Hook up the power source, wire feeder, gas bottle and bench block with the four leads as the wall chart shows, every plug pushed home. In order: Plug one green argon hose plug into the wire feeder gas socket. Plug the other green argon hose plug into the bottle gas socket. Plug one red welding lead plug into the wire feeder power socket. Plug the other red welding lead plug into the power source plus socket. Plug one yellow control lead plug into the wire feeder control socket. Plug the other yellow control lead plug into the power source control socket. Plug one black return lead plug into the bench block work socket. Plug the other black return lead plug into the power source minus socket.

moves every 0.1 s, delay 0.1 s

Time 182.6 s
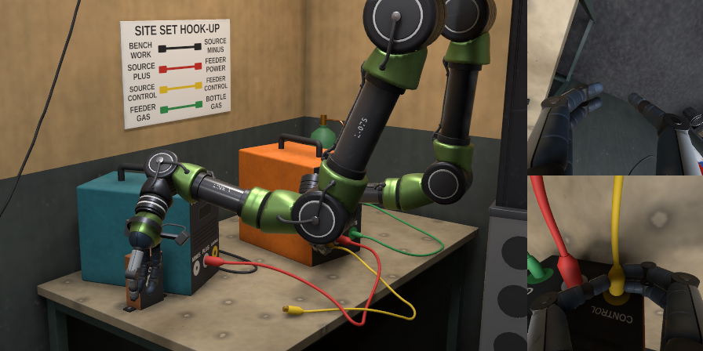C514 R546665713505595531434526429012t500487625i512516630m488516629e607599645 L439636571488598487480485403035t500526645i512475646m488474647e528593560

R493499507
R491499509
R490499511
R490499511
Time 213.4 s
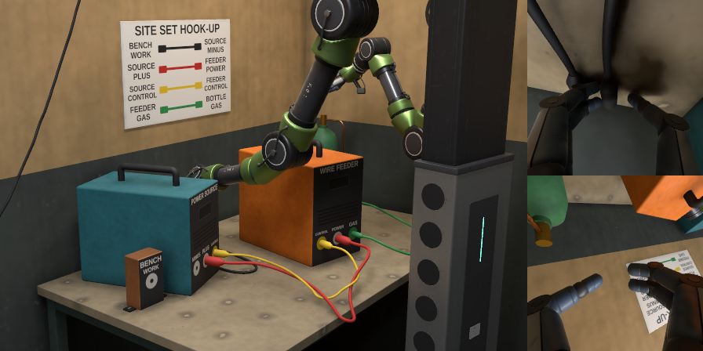C514 R548570822420559513469478407031t500476629i512524630m488524630e618597749 L427674749466586539439512421036t500526645i512471647m488474647e515590687

Li500502500
Lt500499500m500502500
L501502499t500497500i500504499
L501504499t500490497i500509497m500508498
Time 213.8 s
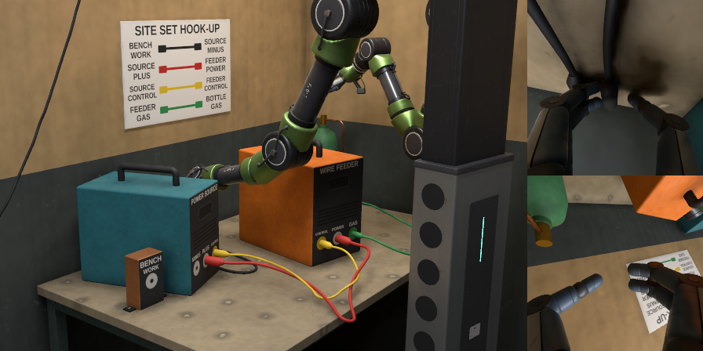C514 R548570822420559513469478407031t500476629i512524630m488524630e618597749 L427674749467586539439513421035t500526645i512472647m488475647e515590687

L501505499t500483494i500515495m500513496
Lt500476489i500521493m500520493
Lt500478489i500518493m500518493
Lt500477490i500521493m500520493
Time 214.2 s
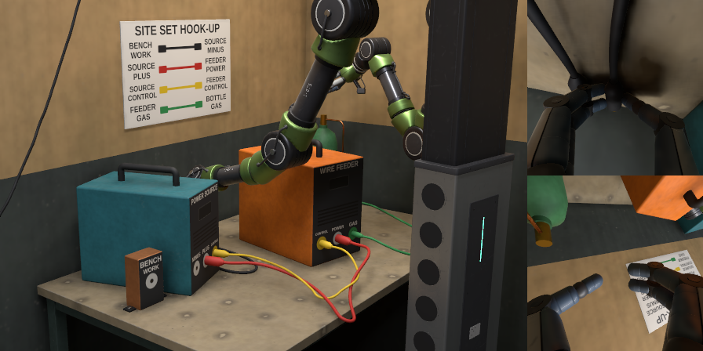C514 R548570822420559513469478407031t500476629i512524630m488524630e618597749 L427674749467586540439513421017t500516642i512480644m488483644e515589688

Lt500478490
hold
Li500521492m500519492
hold
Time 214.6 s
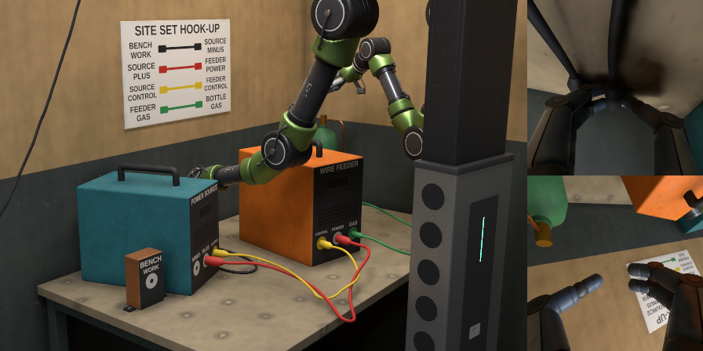C514 R548570822420559513469478407031t500476629i512524630m488524630e618597749 L427674749466586539439512422016t500515642i512481645m488483645e515589688

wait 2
L502501498
L502499498
L501495499
L501490499
L501482499t500482492i500519493m500517493
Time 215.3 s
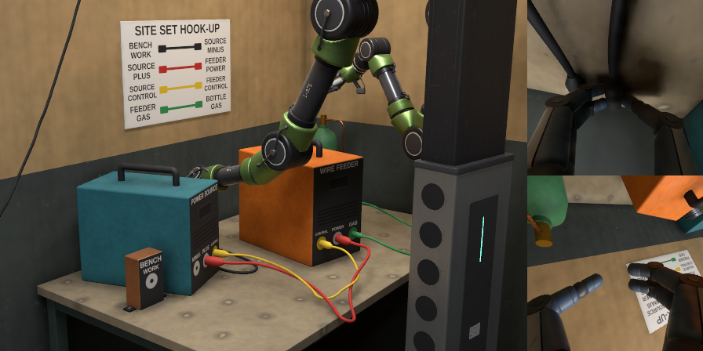C514 R547570822420559513469478407031t500476629i512524630m488524630e618597749 L427673749466586539439512421016t500515642i512481645m488483645e516590687

L501477499t500487495i500515495m500513495
L501474499t500486495
L501475500t500482493i500517494m500515494
L501480499t500479490i500520492m500518492
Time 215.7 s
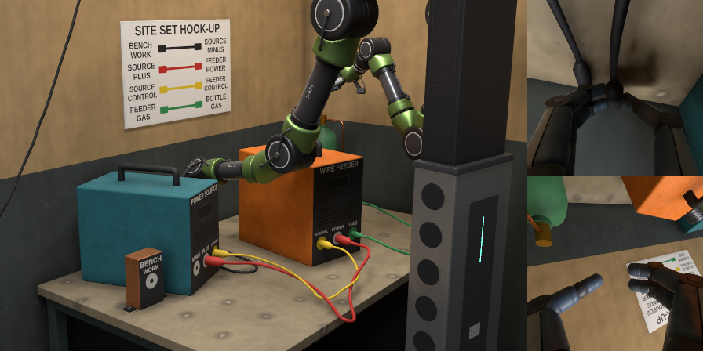C514 R548570822420559513469478407031t500476629i512524630m488524630e618597749 L427666748466586539439512421017t500516643i512481645m488483645e518591685

L500485499t500477489i500521492m500519492
L500490500
Lt500476488i500523491m500521491
hold
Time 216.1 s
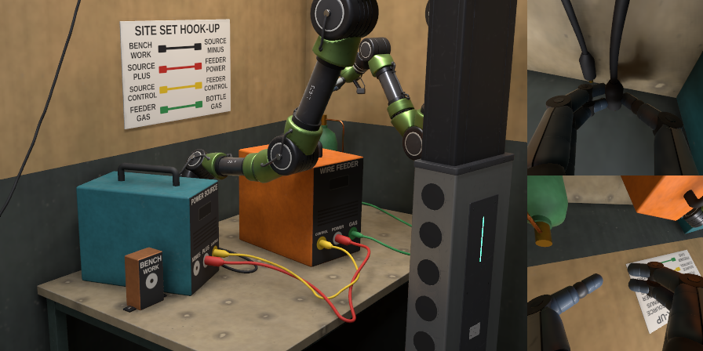C514 R547570822420559513469478407031t500476629i512524630m488524630e618597749 L427662749466586539439512421016t500516643i512481645m488483645e519592684

hold
L505493500
L511486500500498499500
L526478501501496498500
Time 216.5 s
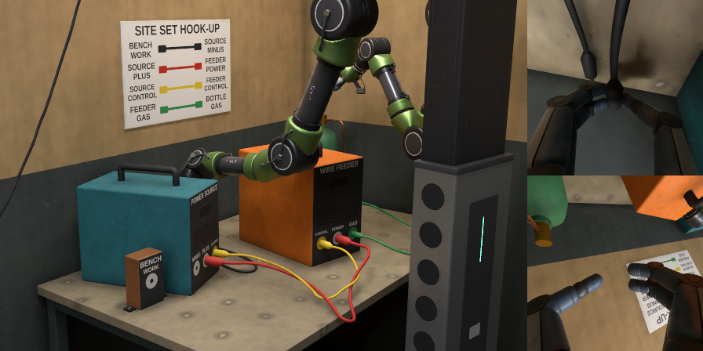C514 R547570822420559513469478407031t500476629i512524630m488524630e618597749 L428660749466586539440512421016t500516643i512481646m488484645e520592684

L541474500501494497500
L554472498502493496500
L561473493502493495500
L563475488502493494500
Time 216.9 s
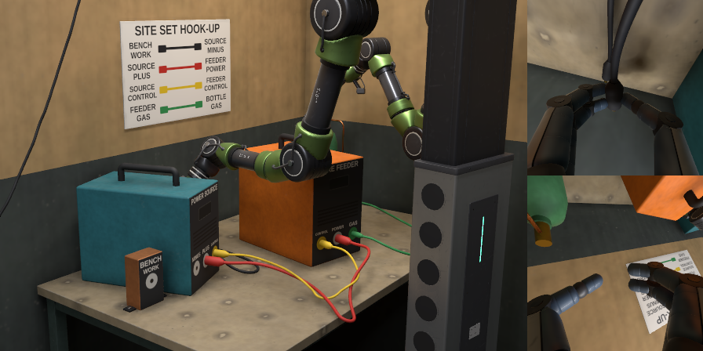C514 R547570822420559513469478407031t500476629i512524630m488524630e618597749 L443652748467586538446516417016t500516643i512481646m488484645e530596678

L563476483501494493500
L562477478500495492500
L561478473500496491500
L559480468499497490500
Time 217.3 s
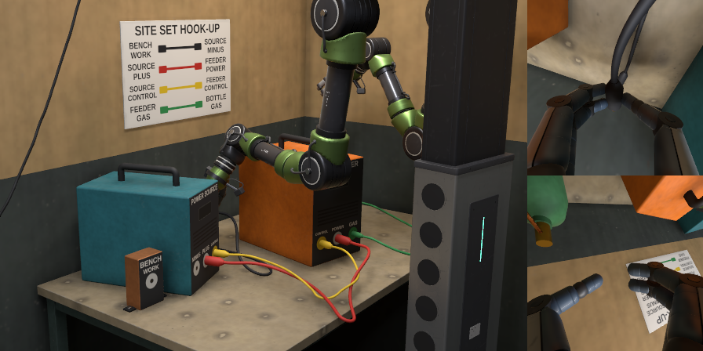C514 R547570822420559513469478407031t500476629i512524630m488524630e618597749 L464644742471588536453520414016t500516643i512481646m488484645e540599668

L556481463499498489500
L551483456498501488500
L546485451497503487500
L537488447496506487500
